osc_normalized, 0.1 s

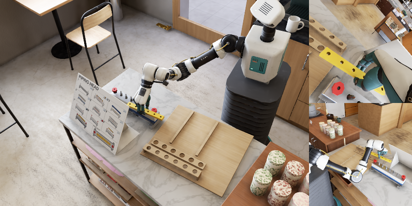R 550 -459 958, 0 -1 -100, 100 0 0, 21, tips 15 28 124, 23 64 125, 7 64 126, -10 42 56, -22 42 51. Base. Camera 1431 194 2160, -57 -38 -73, -50 86 -6

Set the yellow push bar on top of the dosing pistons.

[-0.013, -0.112, 0.024, 0.000, 0.000, 0.000, 0.87, 0.000, 0.000, 0.000, 0.000, 0.000, 0.000, 0.000, 0.000, 0.000, 0.000, 0.000, 0.000, 0.000, 0.000, 0.000, 0.000, 0.000, 0.000]
